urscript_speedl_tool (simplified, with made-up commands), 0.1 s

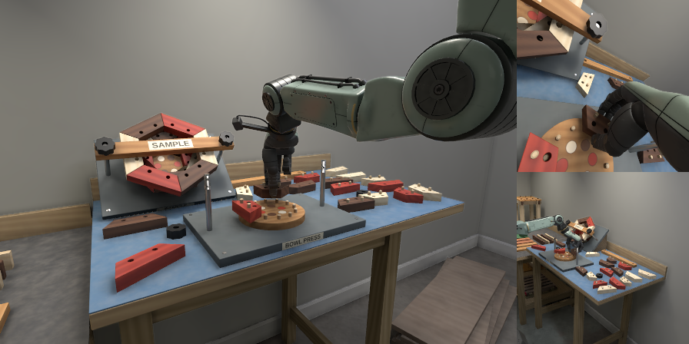R 38 205 733, 0 100 0, 5 0 100, 36, tips 19 27 148, 31 82 150, 9 83 150, -13 51 68. Base. Camera 281, 0 22 98, 100 1 0

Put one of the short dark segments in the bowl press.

speedl(in_tool([0.003, 0.002, 0.016, 0.00, 0.00, 0.00]), a=5)
rq_move(208)
set_thumb([0.000, 0.000, 0.000])
set_index([0.000, 0.000, 0.000])
set_middle([0.000, 0.000, 0.000])
set_ring([0.000, 0.000, 0.000])
set_base([0.000, 0.000, 0.00])
